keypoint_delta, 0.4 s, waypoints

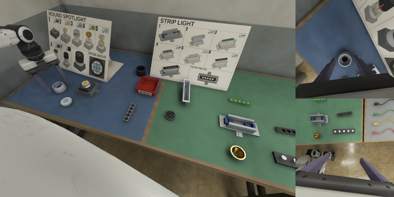R 503 240 -25, 0 100 0, 88 0 -47, 128. L -466 467 480, 0 100 0, 72 0 70, 77. Base. Head 28 50. Camera 496, 0 77 64, 100 0 0

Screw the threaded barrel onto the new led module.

R500500500 L500511500479499479522500521 B500500500
